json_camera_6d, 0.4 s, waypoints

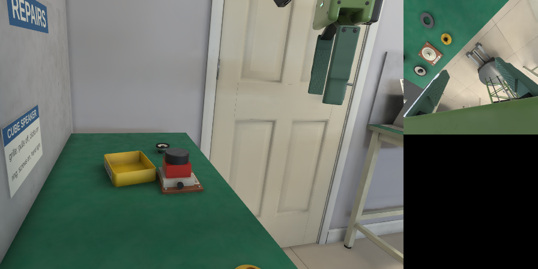R 179 -65 393, -8 96 28, 21 -26 94, 104. Camera 302, 8 -96 -28
{"arm": {"position": [0.179, -0.065, 0.393], "rotation": [-0.974, -0.131, 0.184, 0.212, -0.256, 0.943], "gripper": 0.104}}

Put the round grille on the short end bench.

{"arm": {"position": [0.177, -0.069, 0.406], "rotation": [-0.970, -0.138, 0.202, 0.232, -0.255, 0.939], "gripper": 0.104}}
